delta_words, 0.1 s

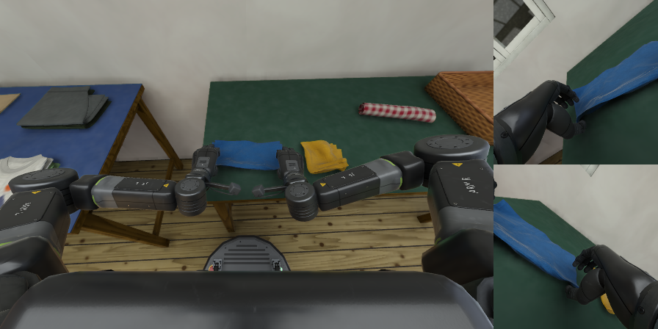R 119 506 308, 1 90 43, 3 -43 90, 43, tips 15 19 123, 21 77 125, 4 78 125, -13 78 121, -28 79 109. L -112 506 318, 1 90 43, -2 43 -90, 42, tips 15 -20 124, 21 -77 125, 4 -77 125, -13 -78 122, -28 -80 109. Base. Head 0 54. Camera 1332, 0 85 52, 100 0 0

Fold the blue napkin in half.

R right 1 down 3 near 2 tipaway 0 open 13t500487501i500501500m500500500r500500500l500500500 L down 4 near 1 tipaway 0 open 15t500514501i500500500m500500500r500499500l500500501 B500500500
